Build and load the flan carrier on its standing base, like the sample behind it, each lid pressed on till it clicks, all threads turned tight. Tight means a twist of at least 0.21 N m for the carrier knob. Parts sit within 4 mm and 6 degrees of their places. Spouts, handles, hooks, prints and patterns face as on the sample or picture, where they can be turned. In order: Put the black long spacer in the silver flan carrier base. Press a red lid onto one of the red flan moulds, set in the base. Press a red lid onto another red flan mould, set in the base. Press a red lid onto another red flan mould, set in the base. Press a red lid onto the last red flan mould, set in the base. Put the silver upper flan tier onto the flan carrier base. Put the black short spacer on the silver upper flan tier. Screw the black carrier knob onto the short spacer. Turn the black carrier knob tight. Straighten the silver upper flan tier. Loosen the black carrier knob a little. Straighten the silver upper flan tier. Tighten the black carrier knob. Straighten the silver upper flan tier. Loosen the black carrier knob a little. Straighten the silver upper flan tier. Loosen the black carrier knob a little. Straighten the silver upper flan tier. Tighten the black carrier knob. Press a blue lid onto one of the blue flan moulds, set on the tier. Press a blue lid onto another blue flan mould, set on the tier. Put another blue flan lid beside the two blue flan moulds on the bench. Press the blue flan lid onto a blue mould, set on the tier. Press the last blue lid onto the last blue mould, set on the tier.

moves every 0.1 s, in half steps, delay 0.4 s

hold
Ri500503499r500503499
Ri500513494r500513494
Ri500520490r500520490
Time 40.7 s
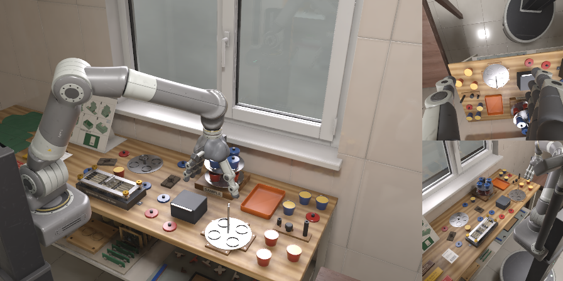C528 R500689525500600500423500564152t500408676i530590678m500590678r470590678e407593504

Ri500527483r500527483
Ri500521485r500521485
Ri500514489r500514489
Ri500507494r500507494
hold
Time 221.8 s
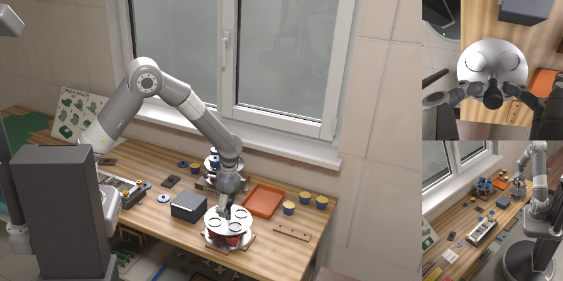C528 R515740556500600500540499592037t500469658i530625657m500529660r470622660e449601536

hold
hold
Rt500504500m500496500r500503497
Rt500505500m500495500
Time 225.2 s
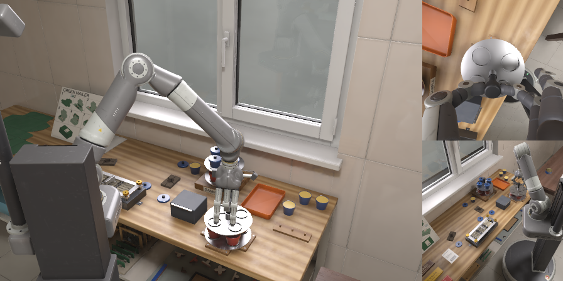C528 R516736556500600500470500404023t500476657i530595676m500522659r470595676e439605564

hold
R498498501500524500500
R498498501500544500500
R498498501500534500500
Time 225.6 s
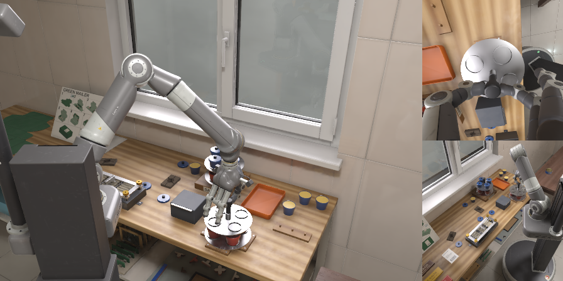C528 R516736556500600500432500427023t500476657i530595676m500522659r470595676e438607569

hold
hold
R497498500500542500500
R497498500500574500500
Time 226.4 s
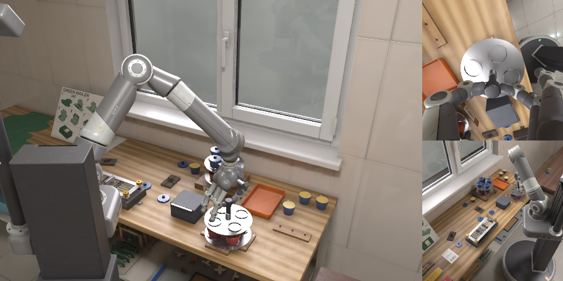C528 R515736556500600500412500452023t500475657i530595676m500522659r470595676e437609573

Rt500517490m500474485
Rt500506497m500490496
Rt500499500m500499500
Rt500498500m500501500
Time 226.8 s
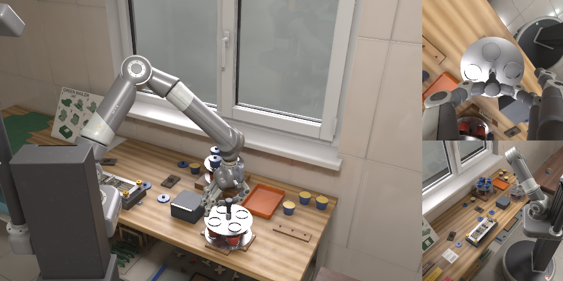C528 R515736557500600500404500473023t500475658i530595676m500521659r470595676e436611576

Rt500498500m500503500
Rt500497500m500503500
Rt500496500i500514493m500506500r500515492
Rt500496500i500520489m500505501r500517491
Rt500498500i500519488r500516490
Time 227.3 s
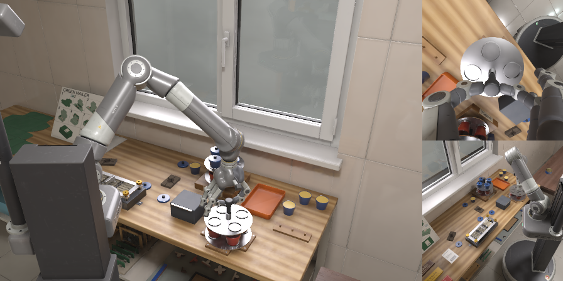C528 R515735556500600500403500474027t500472658i530595676m500523659r470595676e436611576

Ri500515489r500516489
R500502500t500501500i500511492r500513490
R500516500t500501500i500507494r500509493
R500534500i500503497r500503497
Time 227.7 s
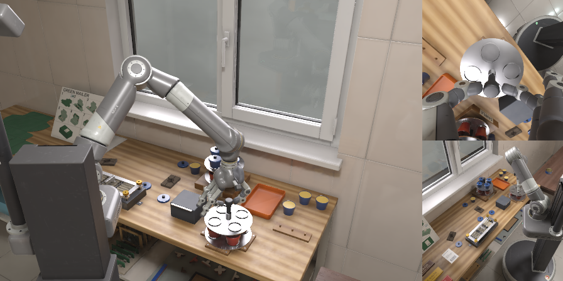C528 R515736556500600500403500475036t500468658i530610668m500528660r470609669e436611576

R500548500i500502498r500504496
R500552500i500503497r500503497
R500540500i500503497r500504496
R500526500i500505496
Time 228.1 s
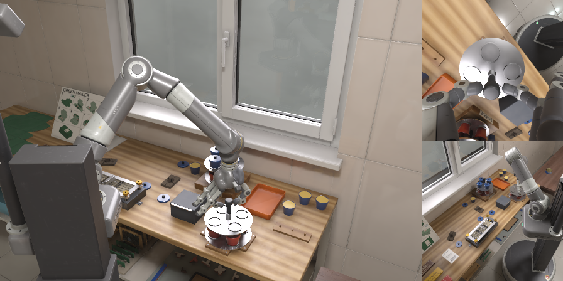C528 R515738556500600500403500475037t500469658i530622660m500529660r470622660e436612577

R500512500i500503497
Rr500503497
Ri500505496
Ri500505496
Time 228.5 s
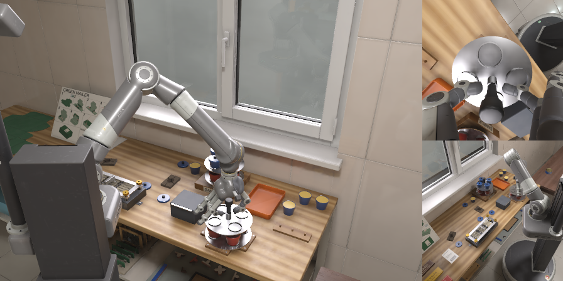C528 R515748556500600500403500474037t500469658i530619662m500529660r470622660e441617579

Rt500504500i500505495m500496500
Rt500505500m500495500
Rm500495500
Rt500503500m500495500
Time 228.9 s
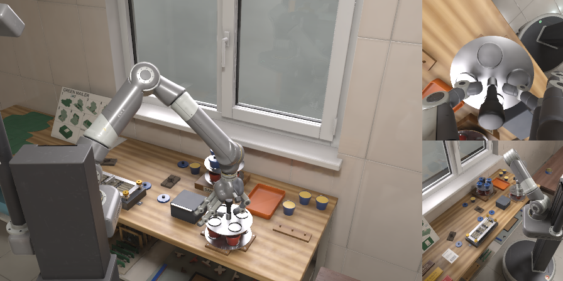C528 R515749556500600500403500474037t500469658i530621661m500529660r470621660e442618579

Rt500503500m500495500
Rm500495500
Rt500503500m500495500
Rt500504500m500495500
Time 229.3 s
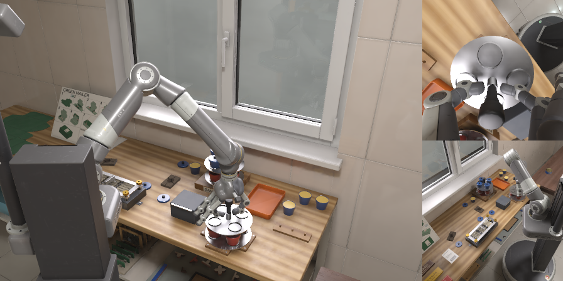C528 R515749556500600500403500474028t500473658i530624657m500524660r470621661e442618579

Rt500504500m500500499
R500500500t500503498i500499501m500494497
Rt500511493i500496503m500480488r500501499
Rt500519488i500494505m500468479r500497503
Rt500521487i500492506m500466476r500493505
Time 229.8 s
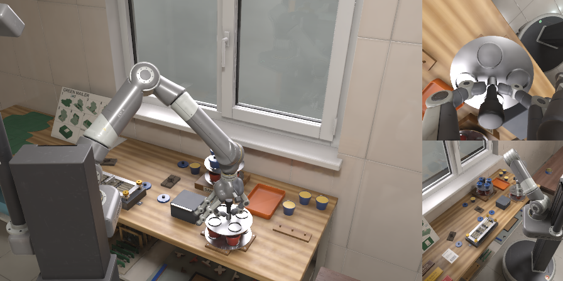C528 R515749556500600500403500474018t500477659i530624657m500519660r470621661e442618579

Rt500522487i500492506m500466476r500492506
R500498500500502500500i500492506r500492506
R500498500500508500500i500492505r500492505
R500498500499514498500i500492505r500494504
R500498500500516497500i500492505m500465475
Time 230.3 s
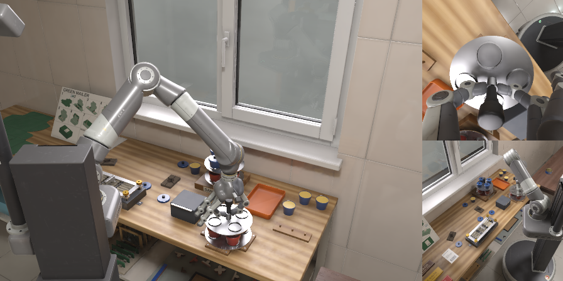C528 R515749556500600500403500475015t500478657i530617662m500517659r470615665e442618579

R500500500502516499500t500520488i500493504m500467477r500495503e497498500
R500500500502510499500t500517490i500492504m500471481
Rt500514492i500491504m500476485r500493504
Rt500510494i500492504m500481489r500495503
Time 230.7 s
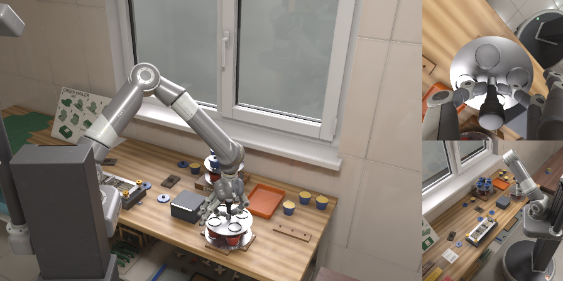C528 R515749556499600500402499482014t500479657i530608669m500517660r470607671e441619580

Rt500513493m500477487r500497501
R498500501500504500500i500497502m500477486r500500499
R501500502500522500500t500510495i500496502m500482490r500500499
R501500502500538500500i500498501m500483491r500498501
